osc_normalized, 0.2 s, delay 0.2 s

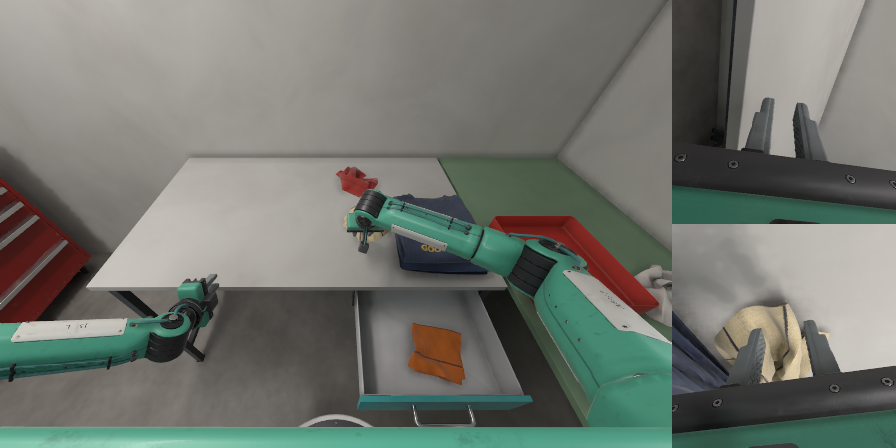R 698 -86 862, 42 1 -91, -1 100 0, 39. L 509 347 861, 88 4 -46, 46 4 89, 20. Base. Head 0 45. Camera 137 2 1469, 70 0 -71, 0 -100 0

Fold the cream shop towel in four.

[0.035, 0.000, -0.109, 0.000, 0.061, 0.001, 0.30, 0.000, 0.000, 0.000, 0.000, 0.000, 0.000, 0.64, 0.000, 0.000, 0.000, 0.000, 0.000]
